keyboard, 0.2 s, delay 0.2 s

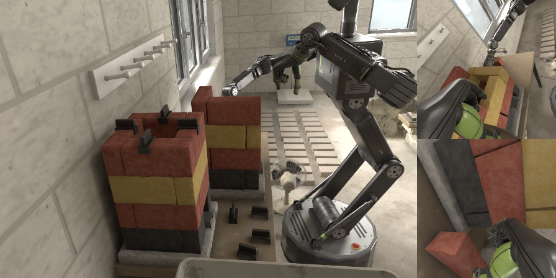R -27 662 1444, -60 80 -2, 0 -2 -100, 41, tips 15 8 125, 15 85 126, 6 43 75, -10 40 66, -21 39 59. L 261 352 1092, 0 100 1, 60 1 -80, 44, tips 15 -6 125, 15 -87 126, 6 -43 74, -10 -40 66, -21 -39 60. Base. Camera 813, -3 44 90, 100 7 0

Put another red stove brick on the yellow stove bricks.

L> x1
